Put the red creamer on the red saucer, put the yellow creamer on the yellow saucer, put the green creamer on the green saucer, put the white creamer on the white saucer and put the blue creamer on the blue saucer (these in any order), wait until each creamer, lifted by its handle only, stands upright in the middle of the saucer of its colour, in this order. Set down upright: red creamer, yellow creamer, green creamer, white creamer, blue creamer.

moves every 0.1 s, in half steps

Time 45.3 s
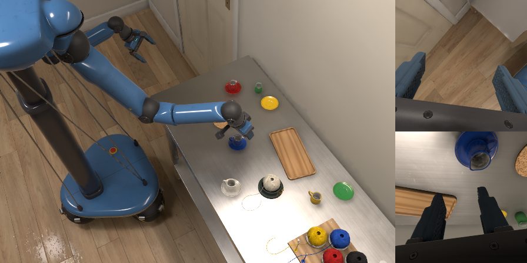C555 R531829475526593525430501572045e437788473 L418837602549586512458535416094e317802571

B485453569
B484453569
B484453569
B484453569
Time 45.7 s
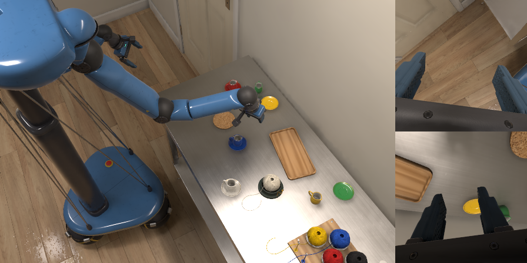C555 R541829492521593529418501557045e450788473 L406837595546587521474535410094e312802543

B485453569
B485454567
B485457564
B486459561
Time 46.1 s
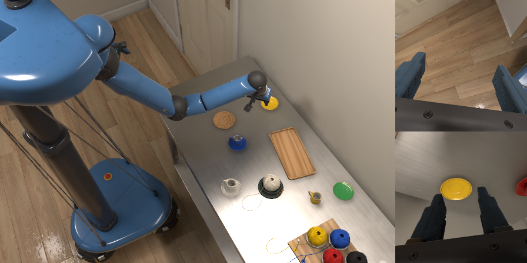C555 R548830516514593533407501537045e462788476 L393837585539587531496535407094e313802515

B487461557
B487464553
B488467548
B489471543
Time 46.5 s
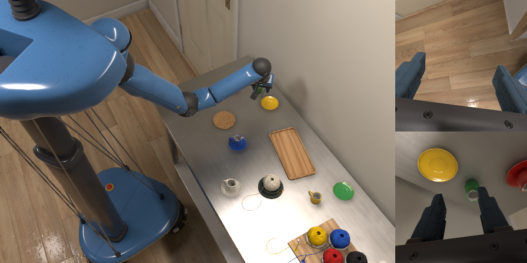C555 R550829531509593535403501523045e472788480 L386837577535586536509535407094e318802494

B491475537
B492479531
B494483525
B495488519
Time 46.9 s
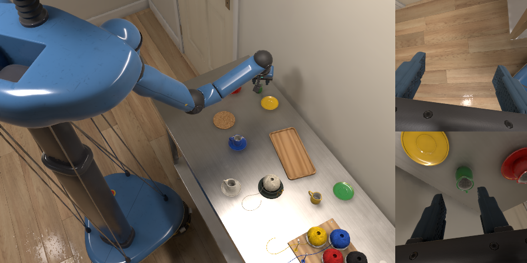C555 R550830542505593536401501513045e477788483 L382837571530587540519536408094e323802481

B497492512
hold
hold
hold
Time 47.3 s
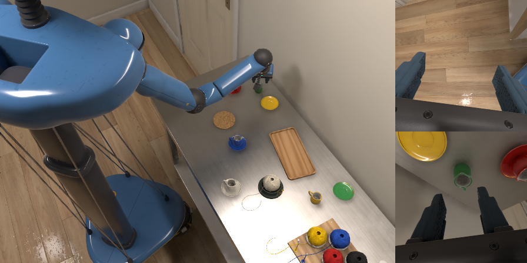C555 R550830544505593536401501511045e478788483 L381837570530587540520535409094e324802479

hold
hold
hold
E493500
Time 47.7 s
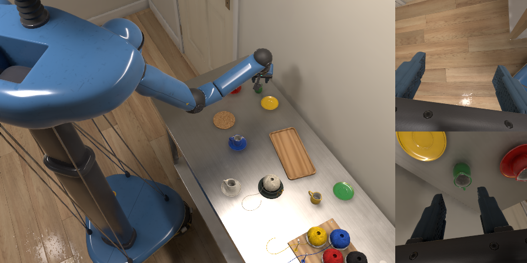C555 R550829544505593536401501511045e478788484 L381837570530587540520535409094e324802479

E471500
E439500
E409500
E393500
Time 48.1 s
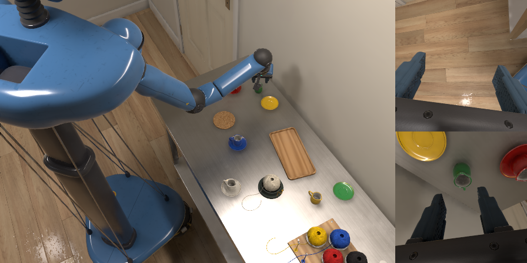C555 R550829544505593536401501511045e478788483 L381837570530587540520535409094e324802479

E396500
E419500
E452500
hold
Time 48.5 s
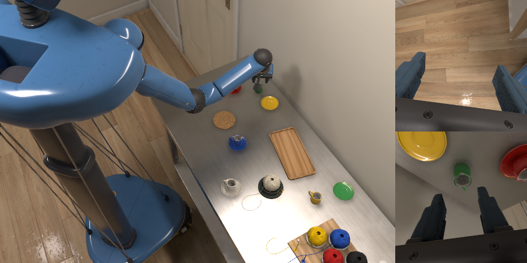C555 R550829544505593536401501511045e478788483 L381837570530587540520535409094e324802479

hold
hold
hold
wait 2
R502512523
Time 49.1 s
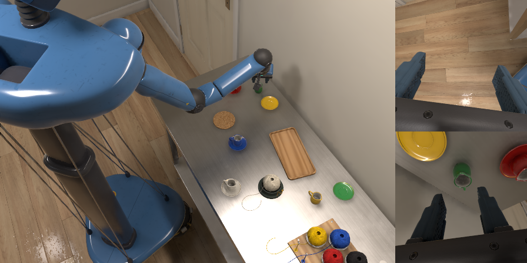C555 R550830544505593536401501511045e478788483 L381837570530587540520535409094e324802479

R504526546502502501500
R507536559
R508540562
R506544556503502499500
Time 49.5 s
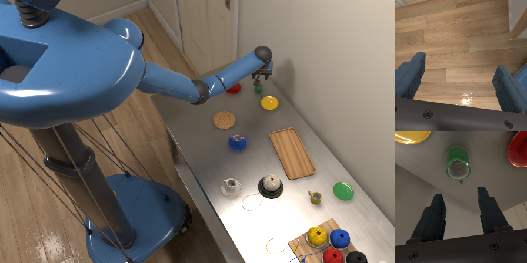C555 R551838557504593536401500512045e482783490 L381837570530587540520535409094e324802479

R504548546503502499477
R502548528500502500500
R500544513
R500538504
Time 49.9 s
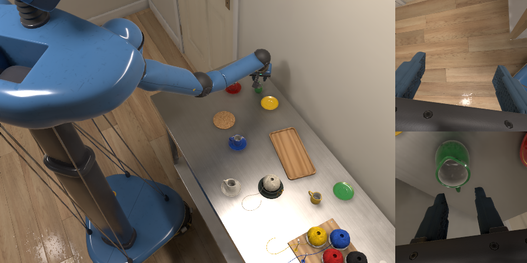C555 R551849563505593537401500513032e485778495 L381837570530587540520535409094e324802479

R502528501
R501514498
hold
hold
R500500500500500500478
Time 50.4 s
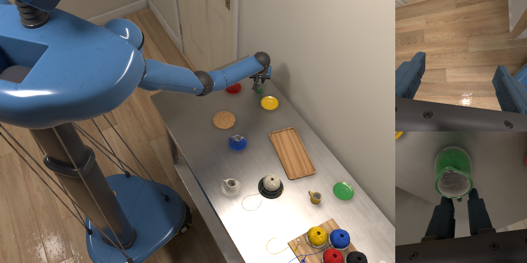C555 R551852563505593537401500513022e486777496 L381837570530587540520535409094e324802479

hold
hold
hold
hold
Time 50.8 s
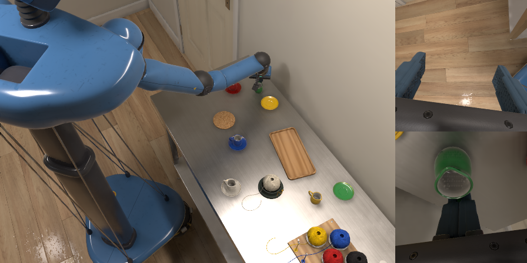C555 R551852563505593537401500513005e486777496 L381837570530587540520535409094e324802479

hold
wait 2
R501472498500502500500
R504444491500504500500
R513438464500514500500
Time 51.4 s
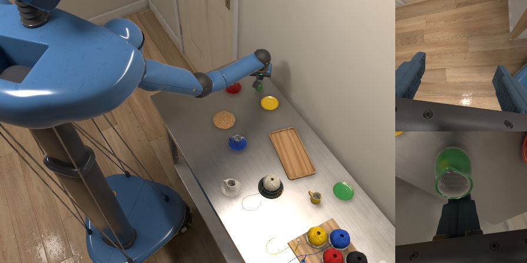C555 R552847563505593537401500514004e484779494 L381837570530587540520535409094e324802479

R523444438502528501500
R532462420502538501500
R539480410500542500500
R541494406500544500500
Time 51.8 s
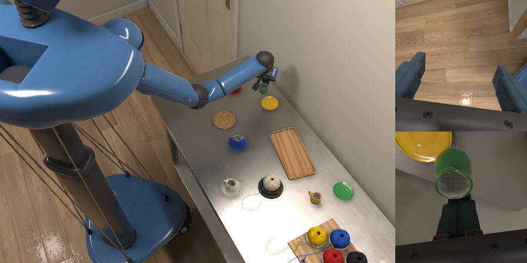C555 R559837546515592535408500540004e481786485 L381837570530587540520535409094e324802479

R540498404500544500500
R540498404500544500500
R540498404498544499500
R538498403498544499500
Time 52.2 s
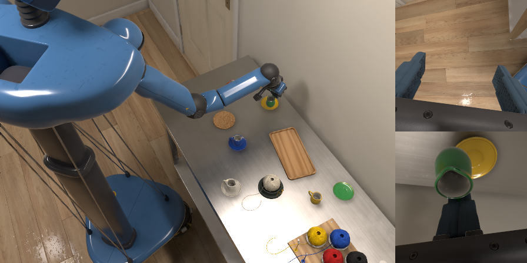C555 R568836525526592528427500568004e480789477 L381837570530587540520535409094e324802479

R538498403500544500500
R539498406500544500500
R538498407500542500500
R533498414498540499500
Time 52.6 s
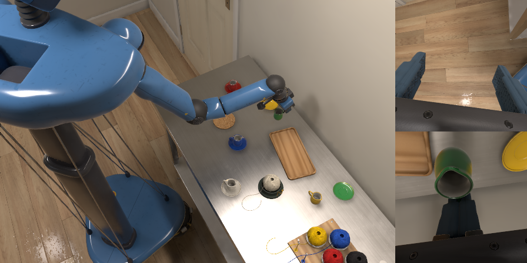C555 R577836503534592518454499589004e481790471 L381837570530587540520535409094e324802479

R528498425498536499500
R524498436500530500500
R520498445500524500500
R516498457500520500500
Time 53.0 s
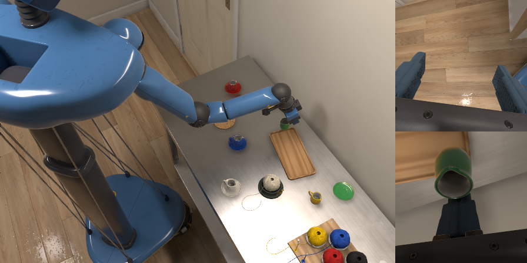C555 R583836489537592510476499597004e483789468 L381837570530587540520535409094e324802479

R511498468499514502500
R507498481497508501500
hold
hold
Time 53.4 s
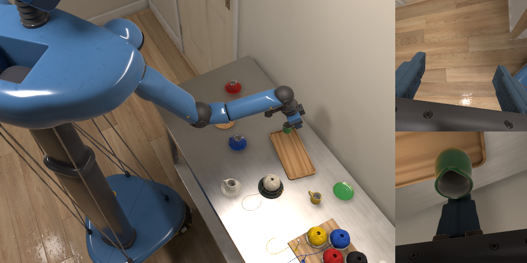C555 R584836484537593506483500599004e484788467 L381837570530587540520535409094e324802479

hold
hold
hold
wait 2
B499499500
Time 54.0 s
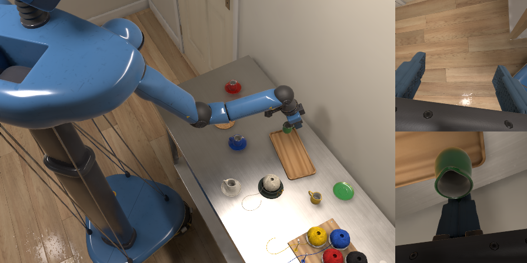C555 R584836484537593506483500599004e484788467 L381837570530587540520535409094e324802479

B496496500
B492491500
R501500498502500501500 B488486500
B484482500
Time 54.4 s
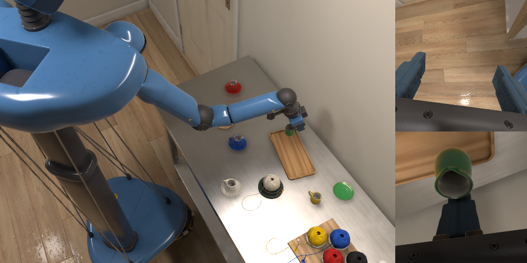C555 R587835479537593506483500599004e487788463 L384838565530587540520535409094e327802475

B480478500
B477474500
B475471500
B473469499
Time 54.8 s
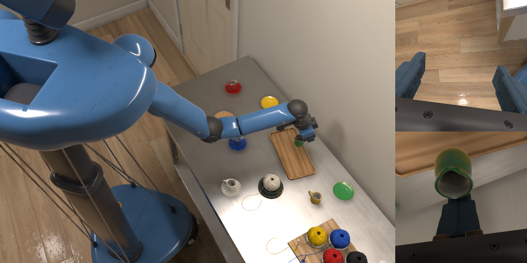C555 R595836465537593507483500599004e494788450 L392837551530587540520535409094e334802462

B471467499
B470466500
B469465500
B469465499
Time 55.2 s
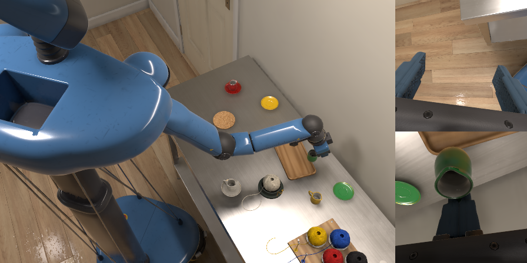C555 R606836447537593506483500599004e504788432 L403837533530587540520535409094e344802444

B470466499
B471467500
B473469500
B475472500
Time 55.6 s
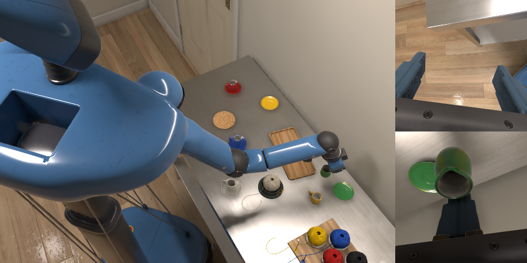C555 R616836430537593507483500599004e514788415 L413837516530586540520536409094e354802427

B478475500
B481479500
B485483499
B489487499
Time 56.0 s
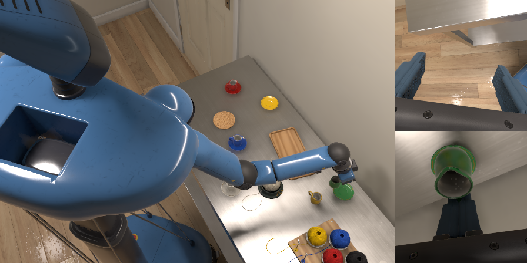C555 R621836419537593507484499599004e520788403 L419837506530586540520536409094e360802416

B493491500
hold
hold
hold
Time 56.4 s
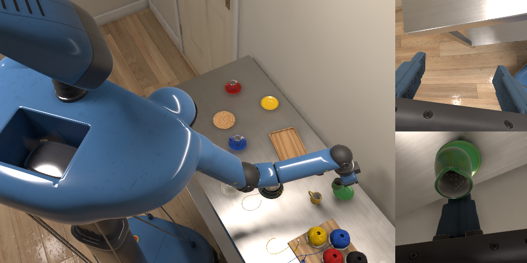C555 R622836418537593506483500599004e522788401 L420837505530587540520535409094e362802414

hold
hold
hold
hold
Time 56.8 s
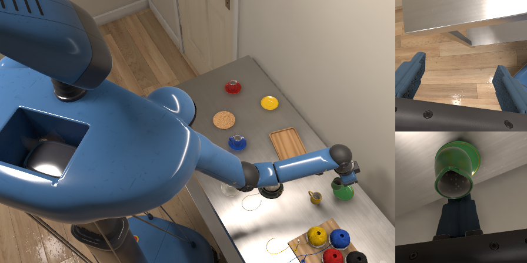C555 R622836418537593506483500599004e522788401 L420837505530587540520535409094e362802414

hold
hold
R524506505
R548516510
